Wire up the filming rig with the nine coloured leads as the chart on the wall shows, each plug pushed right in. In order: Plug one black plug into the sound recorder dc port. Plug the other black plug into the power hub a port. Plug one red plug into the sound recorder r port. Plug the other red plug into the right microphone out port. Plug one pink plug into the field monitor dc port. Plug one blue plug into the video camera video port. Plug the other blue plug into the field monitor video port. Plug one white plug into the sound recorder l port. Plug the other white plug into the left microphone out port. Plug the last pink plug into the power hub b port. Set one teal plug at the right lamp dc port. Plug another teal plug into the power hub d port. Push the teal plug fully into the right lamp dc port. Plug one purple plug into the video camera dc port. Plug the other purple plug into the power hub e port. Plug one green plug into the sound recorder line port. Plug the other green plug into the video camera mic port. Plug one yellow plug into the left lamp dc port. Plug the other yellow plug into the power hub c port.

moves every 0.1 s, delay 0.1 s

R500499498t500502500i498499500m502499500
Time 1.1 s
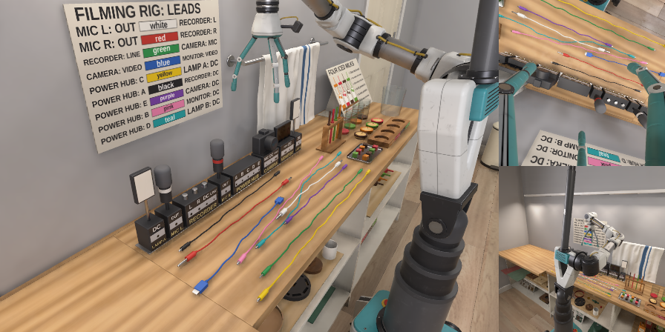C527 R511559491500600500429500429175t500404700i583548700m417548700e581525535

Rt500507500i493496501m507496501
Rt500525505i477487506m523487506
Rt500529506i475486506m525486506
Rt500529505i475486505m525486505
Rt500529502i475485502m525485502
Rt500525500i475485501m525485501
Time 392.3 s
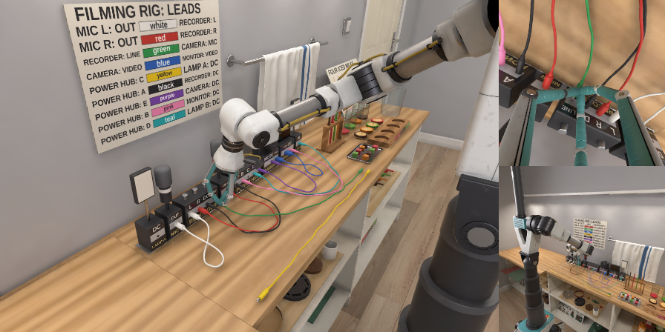C527 R476635461478596516441500419000t500491696i505499699m497499699e579550475

Ri481493492m518492492
Rt500494503i498503501m501502501
Rt500498503i497503501
Rt500495502i498503500
Rt500504499i489496496m511496496
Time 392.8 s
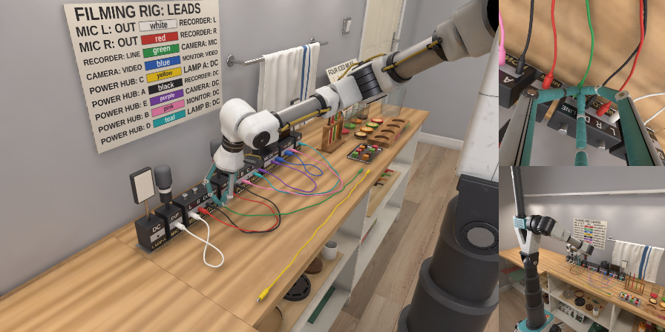C527 R477635461478596516441500419002t500488699i506501700m496501700e579550475

Rt500501499i492497496m508497496
Rt500495499i500502499m499502499
Rt500496499
Rt500495499i500503500
Rt500492501m500501500
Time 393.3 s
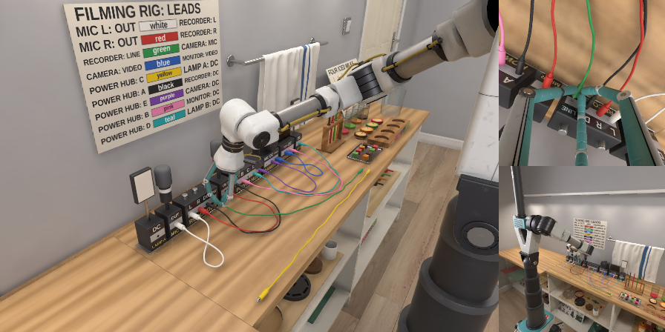C527 R477635461478596516441500419006t500484698i506503699m494503700e579550475

Rt500491502
Rt500492502
hold
hold
hold
R500499498502500502500
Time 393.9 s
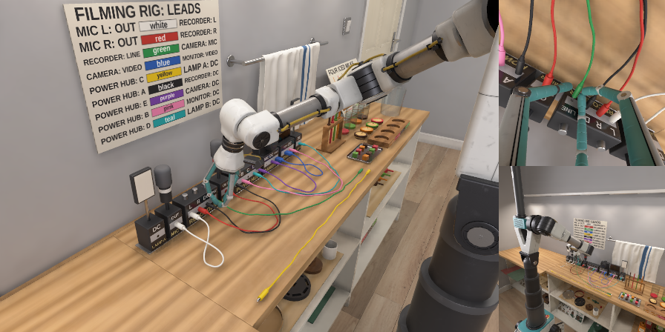C527 R477635461478596516441500419014t500474699i506503699m494503700e579550475

R501500497504500504500
R504503495507499509500
R506504494510498514500
R507504494510497515500
R505503495508497513500
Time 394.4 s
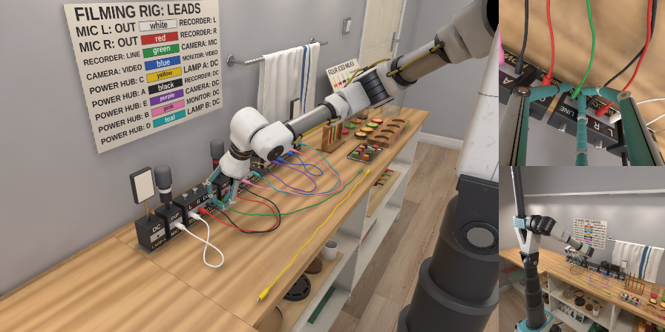C527 R477636460464590526443500418014t500474699i506503699m494503700e586554475

R502501497505498508500
hold
hold
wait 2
R501499499t500505500i496498500m504498500
R501499500
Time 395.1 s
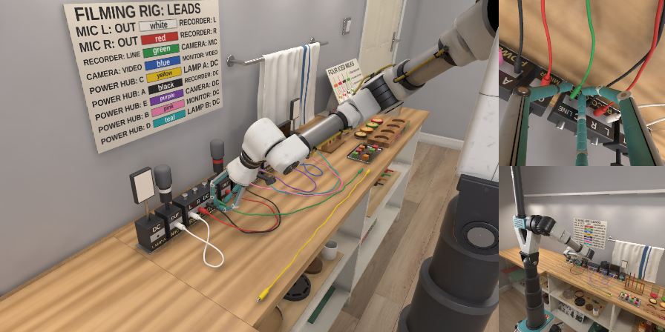C527 R477637460457586529444500417014t500474699i506503699m494503700e590556475

R502499501t500505500
Rt500505500
R501499500500501500500t500505500
R500498499t500505500
R499497499500502500500t500502499i494497497m506497497
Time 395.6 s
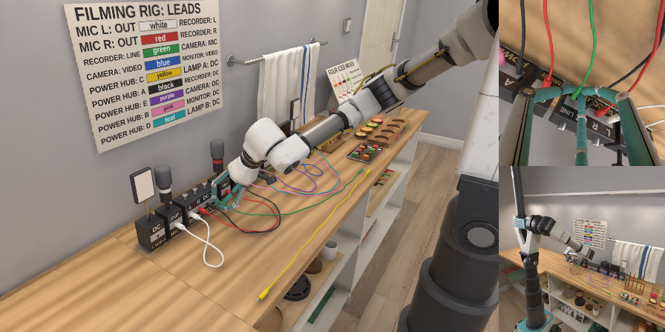C527 R478637460457586529444500417007t500482700i505502700m495503701e590556475

R498495499500503500500t500508497i486493494m514492494
R497495499t500514494i479488489m521488489
Rt500516494i477488488m523487488
R498498500501501500500t500515495i477488489
Rm522488489
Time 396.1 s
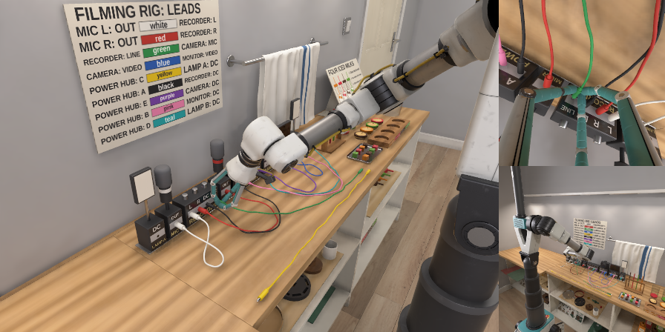C527 R477636460458586530442500419003t500484698i504501699m497501699e589556474

hold
hold
R498498500t500523492i467483482m531482482
R497498501t500529488i460479475m539478475
R495498502t500530487i459478474m539477474
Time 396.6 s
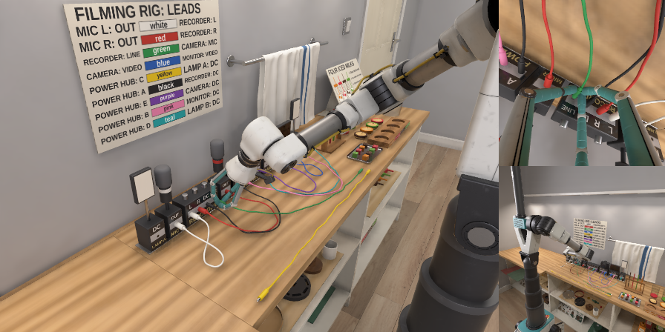C527 R477636460459586531441500419003t500484698i504501700m497501699e589556474

R493498503
R492497504
R492496504t500528489
R492496504
R492497504
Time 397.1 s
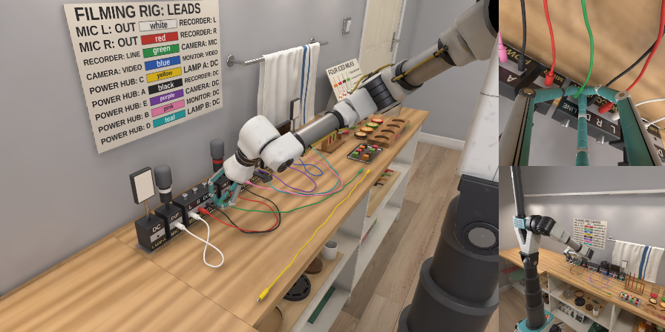C527 R476636462459586530441501419002t500486697i506501700m499502699e587556474

hold
R494497502
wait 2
R496497501t500522492i464482480m531481481
R497497501t500518494i469485484m526484485
R499498500t500515495i473487486m523486487
R500499499t500513496i475488488m520487489
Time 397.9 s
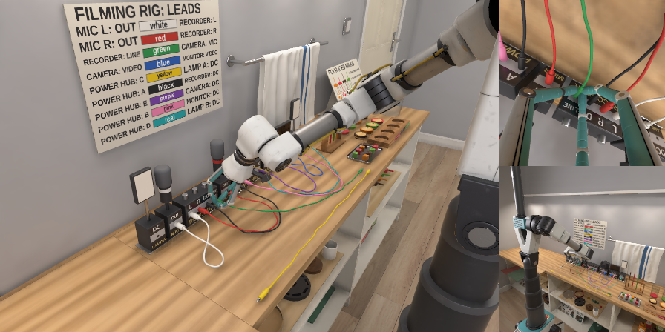C527 R475636462459586530441500419003t500485697i506501700m499502699e587556474

R501499499t500512497i477489489m518488490
R502499499t500511497i479490490m517489491
Rt500510498i480491491m516490492
R501499499i481491491
Rt500509498i482491492m515490493
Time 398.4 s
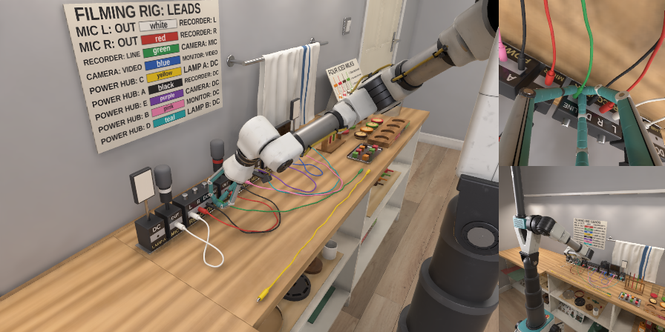C527 R475636462459586531441500419004t500484698i505501700m498502699e588556474

hold
Ri482492492m515491493
Rt500496500i500502500m497501500
Rt500497499i500502499
hold
Rt500496500
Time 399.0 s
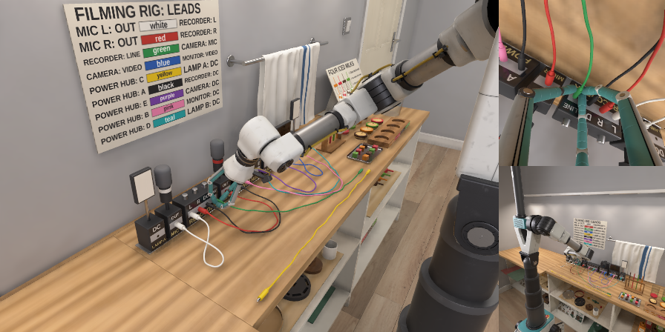C527 R475636462459586531441500419009t500481698i506503700m495504700e588556474

Rt500495501
Rm500498499
hold
Rm500497499
Rm501497499
Rm501496499
hold
Rm502497500
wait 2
R501496498m502498500
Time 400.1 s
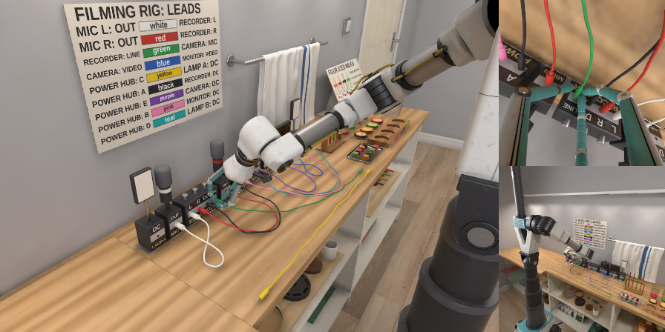C527 R475636462459586531441500419012t500477698i506503699m494503700e588556474

R502492496m502499499
R506485493
R511478490m501500499e506492508
R518475488499502499500t500500501m500501500e509491509
R526477490498506498500t500499501e511493509
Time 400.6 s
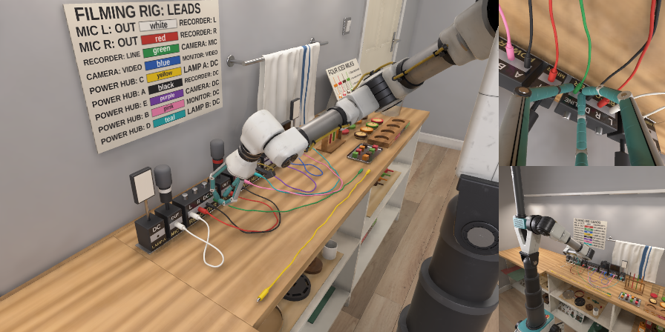C527 R479629459459586531441500420012t500476699i506503699m495502700e590554476

R535482498497513496500m500501500
R543487510496520495500
R551491524495523494500
R558496534494524494500
R562499539493524495500
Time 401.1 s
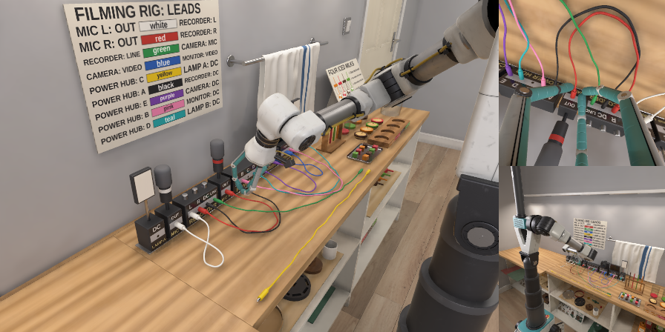C527 R497624464472590534423500436013t500476699i506504699m494503700e597553479

R563500541493524495500e548484516
R563500541493524496500e549480515
R562499541493523496500e550476514
R563500541493523497500e552474512
R563499542493523497500
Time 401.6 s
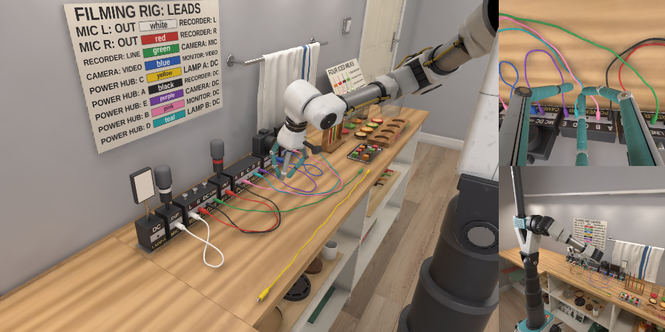C527 R530625485491595529404500473013t500476699i506504699m494503700e624544487

R563499542492524498500
R563499542492524499500
R564499542492524500500
R564499542492523500500
R564499542492523500500
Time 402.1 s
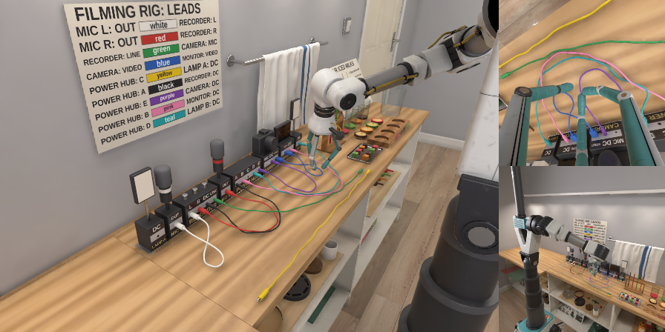C527 R560625504502598518400500510013t500476699i506504699m494503700e647528489

R564500542492523501500
R564500542492523502500
R564501541493523503500
R557505537494521503500
R548511531495519503500
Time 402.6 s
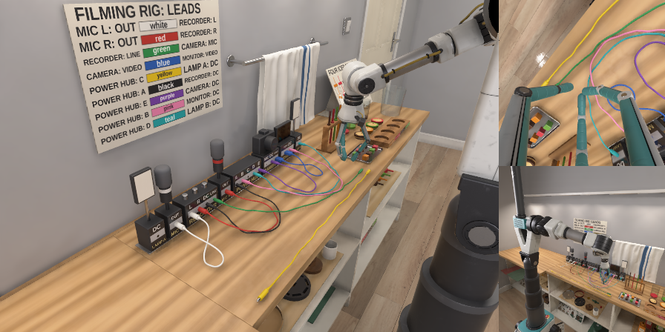C527 R589627522502600505410500545013t500476699i506504699m494503700e662511486

R535514522496515502500
R524513514497511502500
R513508506
hold
R501499499500501500500
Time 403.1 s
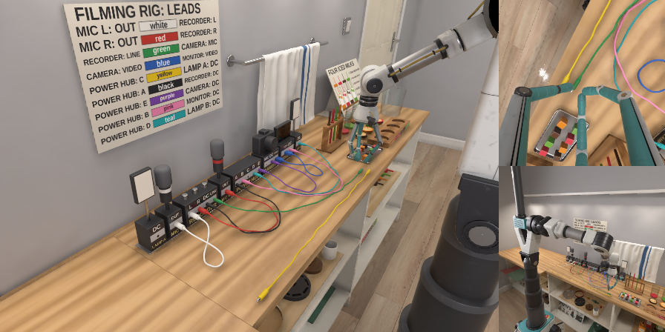C527 R599632529500600500418500558013t500476699i506504699m494503700e664508486

hold
hold
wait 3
R499498498
hold
R500498498
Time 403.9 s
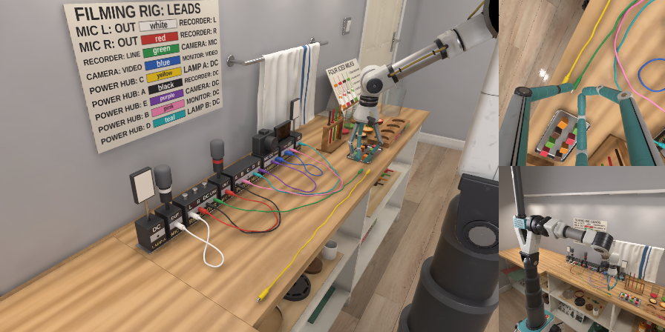C527 R599632529500600500419500558013t500476699i506504699m494503700e664508486

hold
hold
R500504498
R500511497
R501519496
R502522497
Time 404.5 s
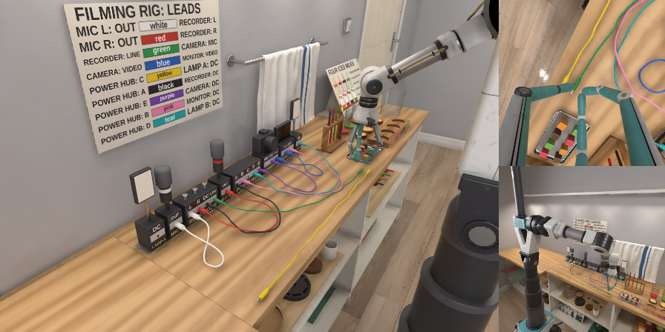C527 R599635528500600500419500558013t500476699i506504699m494503700e663511486

R501522498
R500518498
R500513498
R500509498
hold
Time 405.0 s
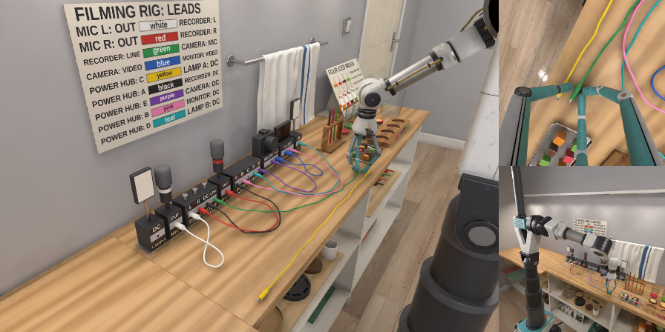C527 R599644528500600500419500558012t500476699i506504699m494503700e661516486

hold
hold
Rt500505500i496498500m503499500
hold
hold
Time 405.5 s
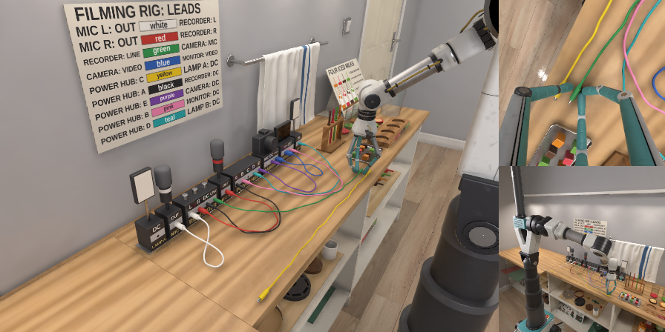C527 R599644528500600500419500558010t500478699i506503699m495502699e661516486

Rt500505500
hold
Rt500502500i496499499m504499499
R501499498t500507497i489494495m511494495
R501495498t500513495i481490491m519490491
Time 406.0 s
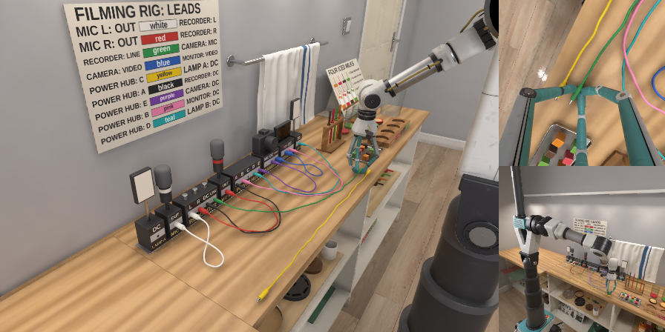C527 R599644528500600500419500558007t500482700i505502700m495502700e661516486

R501484498t500515494i479488489m521489489
R501474498m521489490
R500471499i479489490
R499476498
R499484498
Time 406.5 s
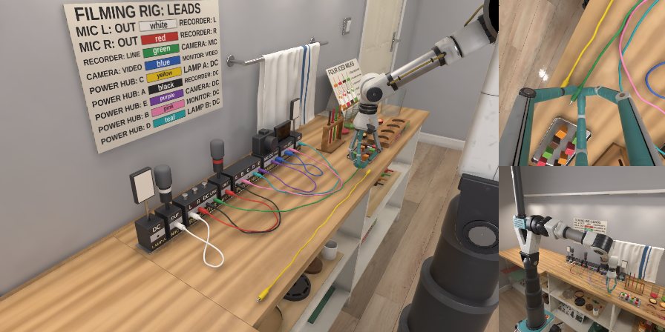C527 R600637528500600500419500558003t500485698i504501699m496501699e663511486

hold
hold
hold
R497493498500497500500
R493487497501494499500
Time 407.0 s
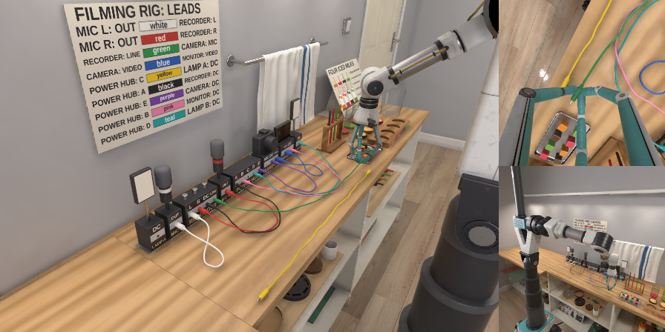C527 R599633528500600500419500558003t500485698i504502699m496501699e664509486

R486478496501490499500
R479474494502486499500
R468477491503478499500
R457486488503471498500
R447494486504466498500e476526508
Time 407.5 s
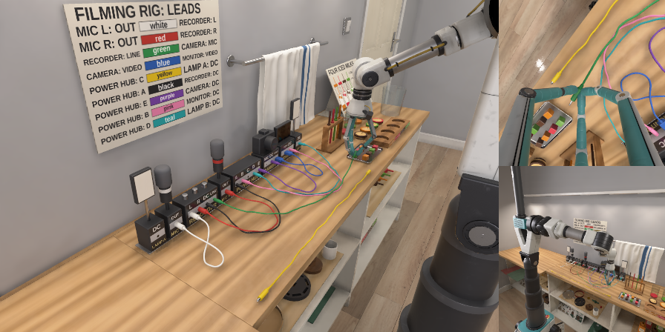C527 R588624526501600504406500533003t500485698i504501699m496501699e661511487

R441498486505463499500
R439500485506461500500
R440502484506460500500
R441502484505461501500
R441502485505461502500
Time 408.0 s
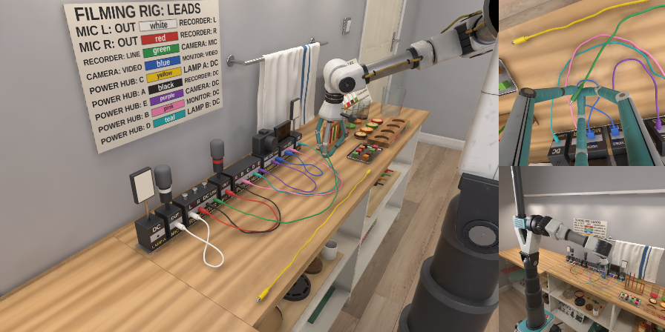C527 R560625520497599511404501473003t500485698i504502699m496501699e647524490

R441501485505461503500
R442502485505462503500
R448506487504467503500
R455512489503473503500
R464517492502480502500
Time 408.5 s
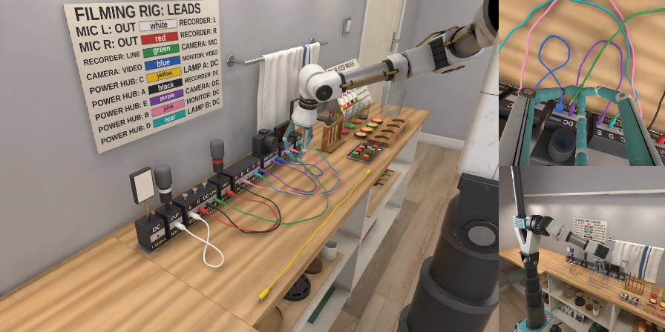C527 R535628515487598513432500427003t500485698i504502699m496501699e632534490

R470518495502486502500
R477517500501492501500
R482515504501496501500
R487511506
R490507505
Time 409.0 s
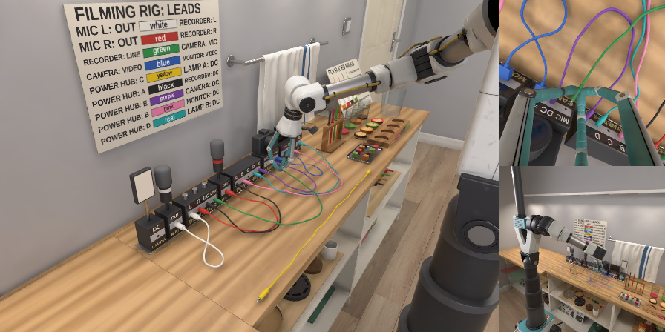C527 R524636515484598512443501418003t500485698i504502699m496501699e623540489

hold
R498500500
hold
hold
R498499500
R496499502500500501500
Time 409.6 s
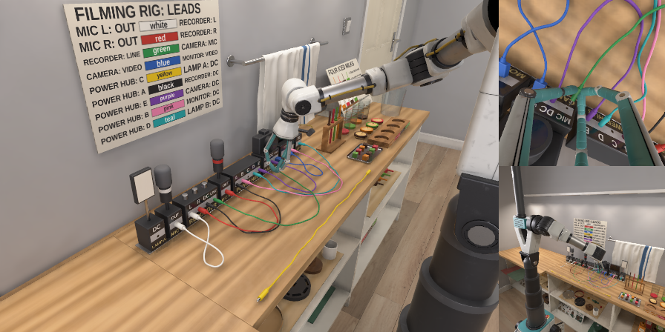C527 R522637516483598512443501418003t500485698i504502699m496501699e621541489

R495499503
R495498503501500501500
hold
R498499501
R499499500
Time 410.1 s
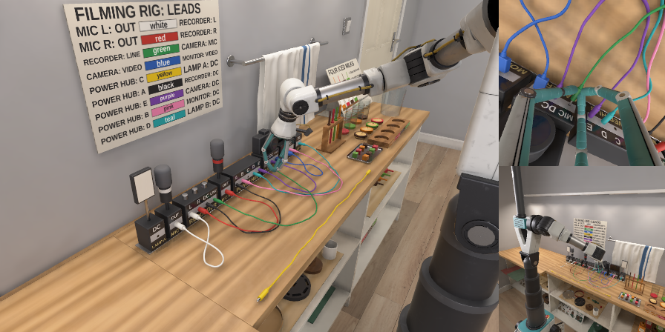C527 R520637518482598513443500418003t500485698i504502699m496501699e619541488

hold
hold
hold
R500497499501501502500
R500496499503502504500
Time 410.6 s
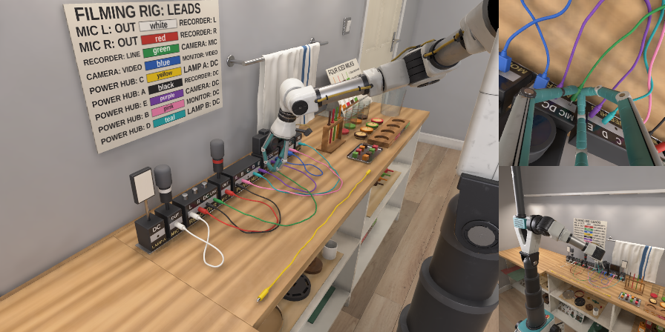C527 R520637518482598513443500418003t500485698i504502699m496501699e619542488

R500495499504502506500
R499495499504501506500
R499496499504500505500
R499497499
R499497499502500502500
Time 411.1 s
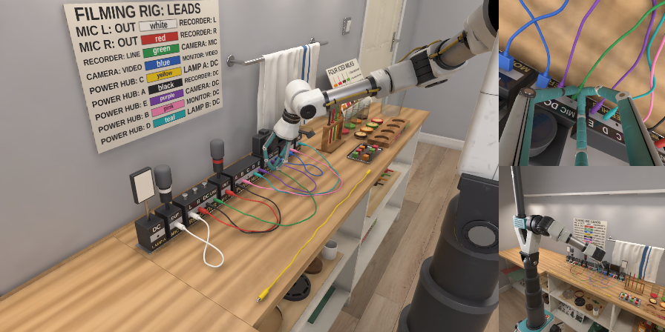C527 R519635518475595519441500419000t500490696i504499699m497499699e624542488

Rt500506498i480492491m519492491
R501499499t500507498i479492490m520492490
Rt500496504i498503501m501503501
hold
Rt500499503
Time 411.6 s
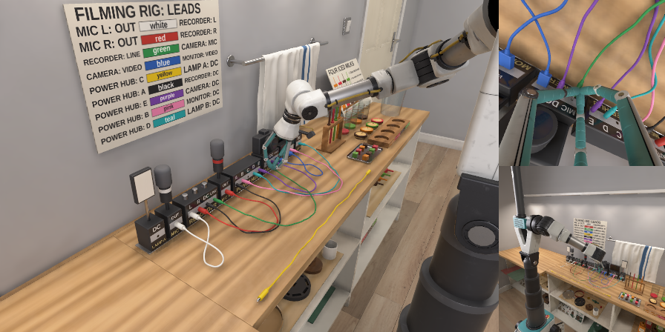C527 R519635518474595520441501419001t500489698i505500700m496500699e625542488

Rt500503499i491497497m509497497
R501499499t500506497i488494495m512495495
Rt500506498i487494495m513494495
Rt500504499
hold
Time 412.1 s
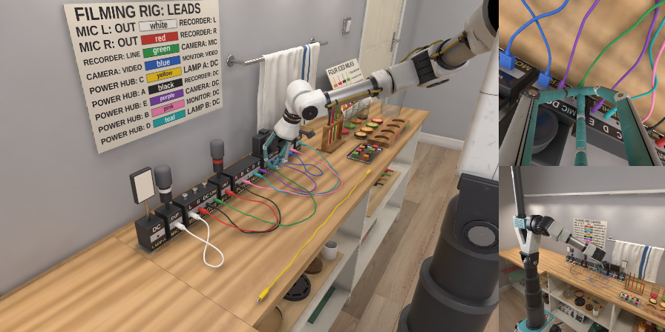C527 R519635519474595520441501419000t500491698i504500700m496500700e625542488

hold
Rt500502500i492497497m508498497
Rt500493501i502503500m499503500
Rt500494500
Rt500494500i501503499
R500499498t500493500
Rt500492501
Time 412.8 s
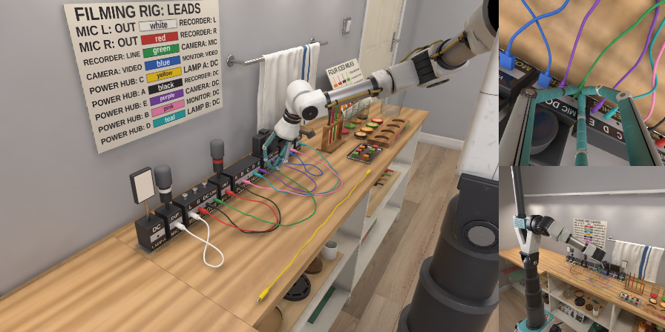C527 R519636519474595520441501419007t500484699i506503700m494503700e625542488

Rt500492501
Rt500494500
hold
Rt500498500
Rt500498501
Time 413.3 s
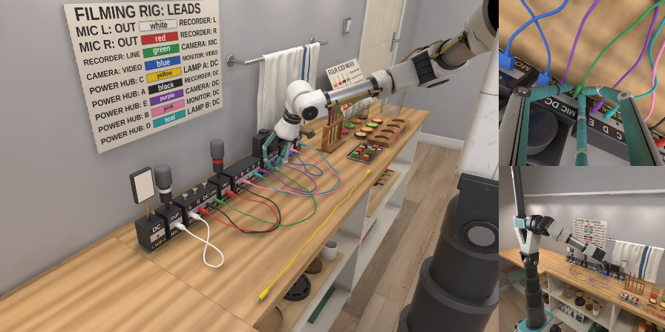C527 R519636518474595520441501419014t500474699i506503699m494503700e625542488

Rt500498501
Rt500498501
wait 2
R502499498
R503500497501500501500t500499499
R504503496504499506500e515498499
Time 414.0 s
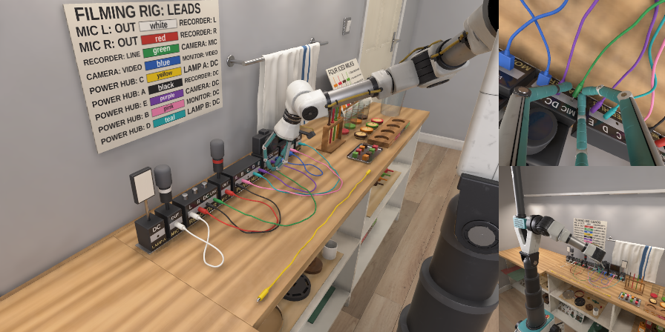C527 R519636518474595520441501419014t500473700i506503699m494503700e625542488

R505505495507498511500t500500499
R505506495509498513500t500501500
R504505495508498512500t500501501
R501503497505498508500
hold
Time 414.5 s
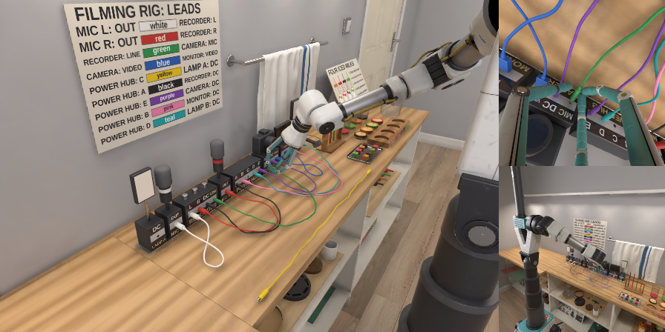C527 R520638517461588528443501418014t500473699i506503699m494503700e634543486

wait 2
Rt500499500
hold
R500498498
R500497497
hold
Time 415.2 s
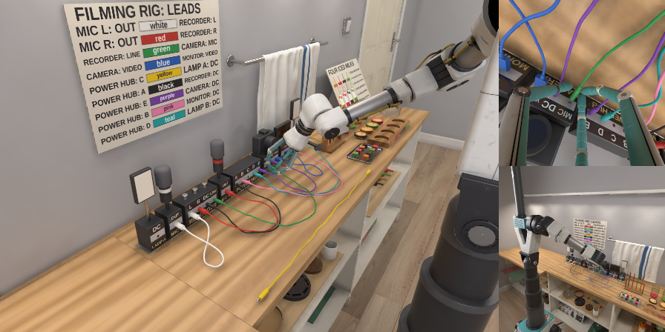C527 R520638517458586529444500417014t500473700i506503699m494503700e635543485

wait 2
Rt500504499i498499500m504498499
R500499500t500506499i496498500
R501499500t500505500
R501498501t500504501
Rt500504500
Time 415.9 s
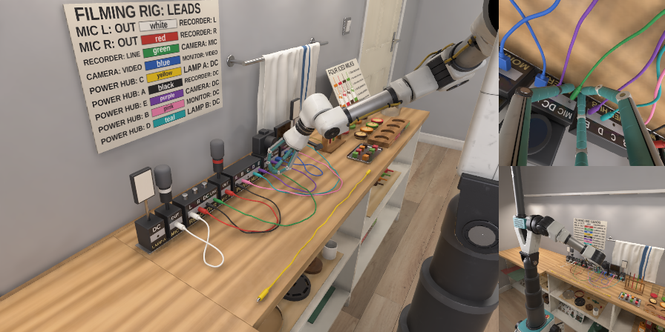C527 R520638518458586529444500417009t500479699i505502700m495502700e635543485

Rt500505500
R500496499500501500500t500506499m502500499
R500495498500502500500t500503499i493497497m506497497
R499493498501502500500t500509497i486492494m514492494
R499494499501502500500t500515494i478488489m521488489
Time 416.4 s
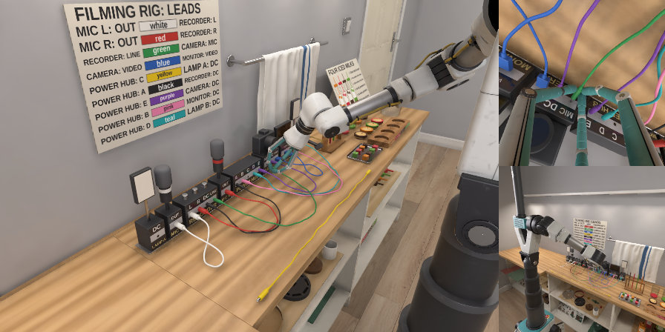C527 R520637518458586529443500418006t500483699i505502700m495502700e636543486

R498495500t500516494i478488489m522488489
Ri478488489m522488489
hold
hold
R498498500t500518494i473485486m526486487
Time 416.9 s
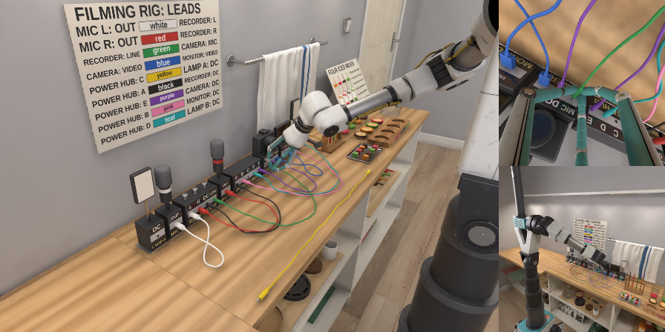C527 R520636518459586530441501419003t500485698i504502700m497502699e635543486

R497498501t500528489i462479477m537479477
R495497502t500529487i460478474m539478475
R493497504t500529487i459478474
R491496505
R491497505t500528489i459477474m538477475
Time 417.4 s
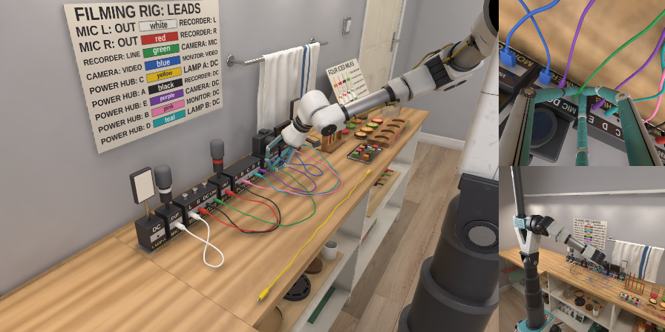C527 R518636519459586530441501419002t500487697i505502700m498502699e633543486

R491496504t500527489
R492496504500500501500
R493497503
hold
Ri457477473
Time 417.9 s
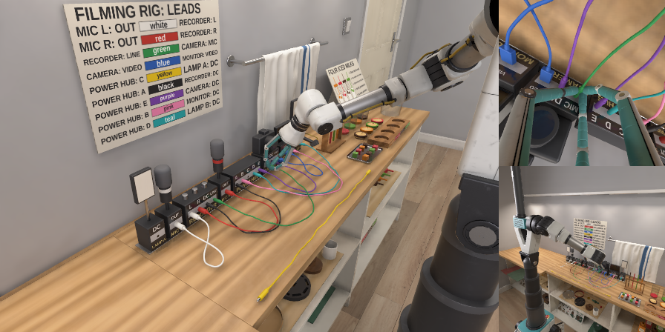C527 R517635520459586530441500419002t500487697i506502700m500502699e632543486

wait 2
R496497500t500521493i463481479m529481482
Rt500517495i468484483m524484486
R498498499t500514496i471486486m521486488
R499498499t500512497i474488488m518487490
R500499499t500511497i476489489m517489491
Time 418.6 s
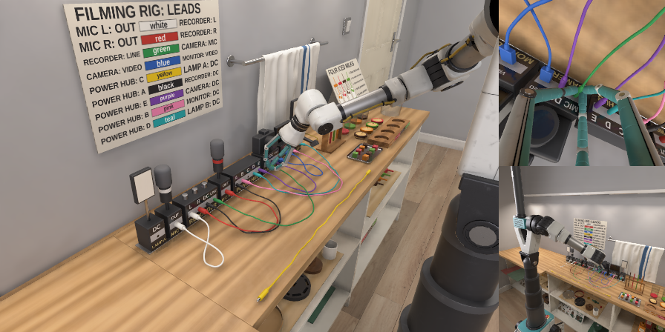C527 R517635520459586530441500419003t500486697i507502701m500502699e632544486

R501499499t500510498i478490490m515489492
Ri479490490m514490492
Rt500509498m514490493
Ri480491491m514491493
Rm513491493
Ri481491491
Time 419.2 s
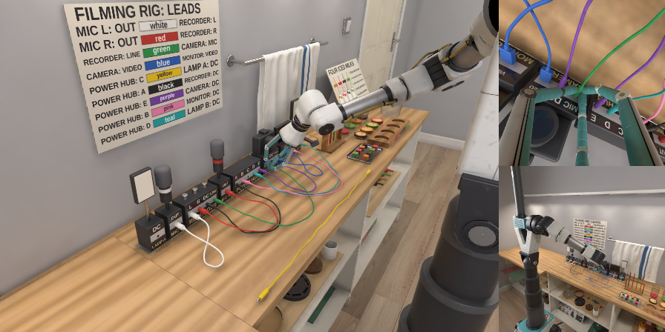C527 R517635520459586530441500419004t500485698i507502701m499502699e633543486

Rt500496500i499502499m496501500
Rt500497499
Rm496501500
Rt500496500
Rt500495501i499499499
Ri498499499
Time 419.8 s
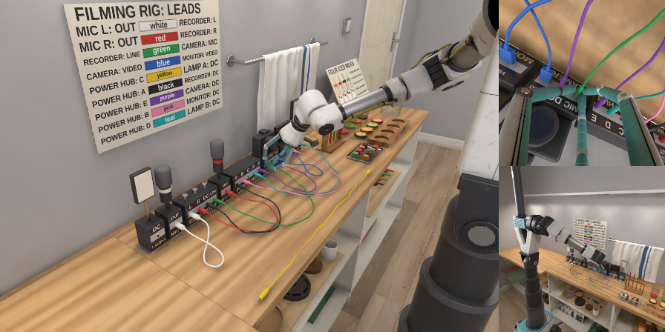C527 R517635520458586530441500419010t500480698i506504700m494503699e633543486

Rt500498501i498498498
Ri497497498
hold
Ri497497499
Ri497497500
Ri498497501
Ri499497501
Ri499497500
R500498499i500497498
R501496498i502499499
R502492496i503500499
R505485493i502500499
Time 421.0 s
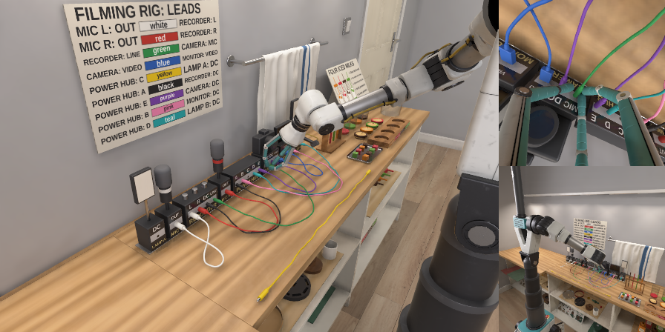C527 R517635520458586530441500419012t500477699i506503700m494503699e633543486

R509479490
R514476485500498499500i499500500
R517477478499495498500t500499500i498500500
R514481468498488496500
R508486458497481495500
